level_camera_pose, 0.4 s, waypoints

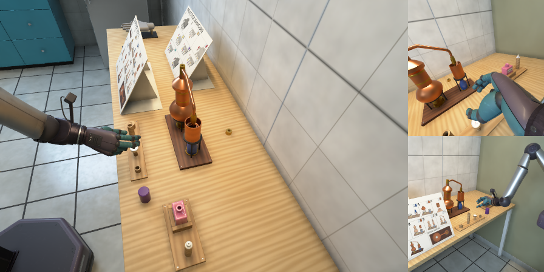R -205 579 489, 51 61 61, 82 -14 -56, 48, tips 15 15 125, 24 78 125, 6 79 125, -10 40 66, -21 39 59. Base. Camera 724, 6 75 66, 100 -8 0
R449645372551561561582486444048t500500500i500500500m500500500r500500500l500500500 B500500500

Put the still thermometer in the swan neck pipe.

R438658368552565556574500433048i500499500l501499499
